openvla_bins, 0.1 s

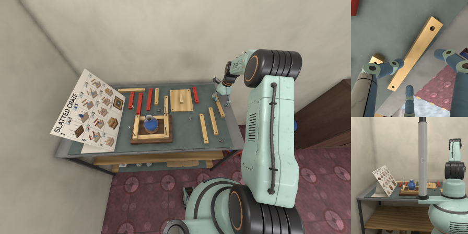R 308 -121 880, -1 54 84, 99 -9 7, 75, tips 0 -21 146, 50 29 146, -50 29 147. Base. Camera 737, 0 -54 -84

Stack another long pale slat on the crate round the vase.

128 128 128 128 128 128 134 128 128 128 128 128 128 128 128 128 128 128 128
